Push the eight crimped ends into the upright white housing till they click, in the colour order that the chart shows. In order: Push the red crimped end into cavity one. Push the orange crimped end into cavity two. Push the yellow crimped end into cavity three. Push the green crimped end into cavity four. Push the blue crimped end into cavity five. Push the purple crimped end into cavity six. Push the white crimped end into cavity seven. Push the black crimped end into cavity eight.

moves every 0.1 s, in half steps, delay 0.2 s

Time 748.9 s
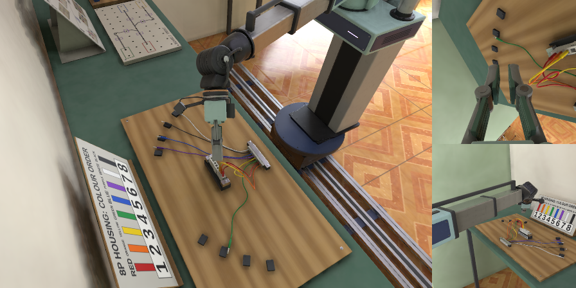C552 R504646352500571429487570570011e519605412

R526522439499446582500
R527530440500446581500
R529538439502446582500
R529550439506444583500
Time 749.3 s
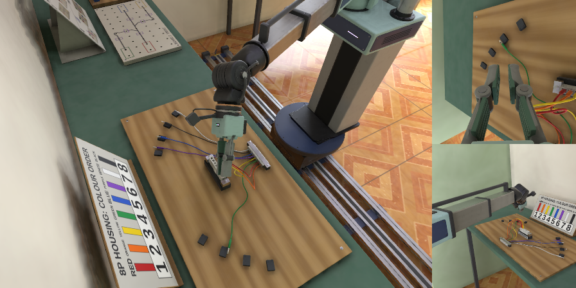C552 R507649343491568427442556559011e528610405

R528562436509446580500
R526578436511450575500
R521586437513458562500
R512578450509470542500
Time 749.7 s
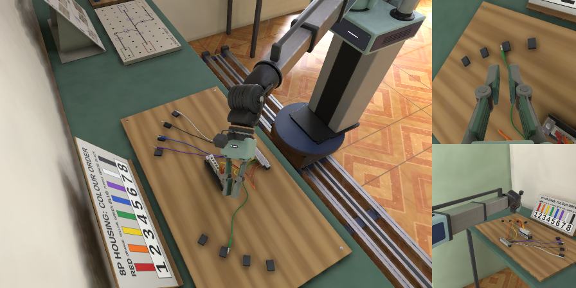C552 R512659333484564425409519536011e536620396

R505560466506482523500
R500536483
hold
hold
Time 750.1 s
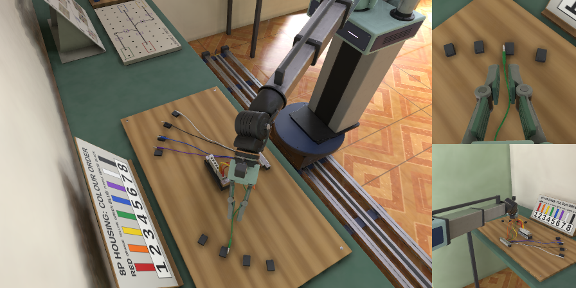C552 R514670326482564425403500524011e538630389

hold
R500502497
R497510486496500501500
R494522472492502503500
R489538456489502503500
R486548451490502502500
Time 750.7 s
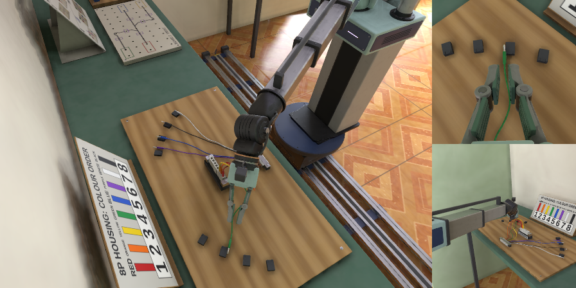C552 R514671325482563425403500523011e538632388

R488546458493500502500
R492536470
R497524486
R498516493
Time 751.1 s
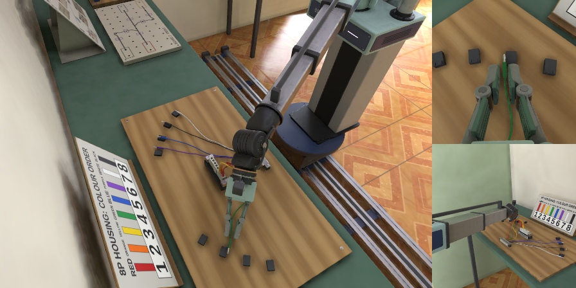C552 R512678317480559421403500524011e536641382

hold
hold
hold
R500500500500500500489
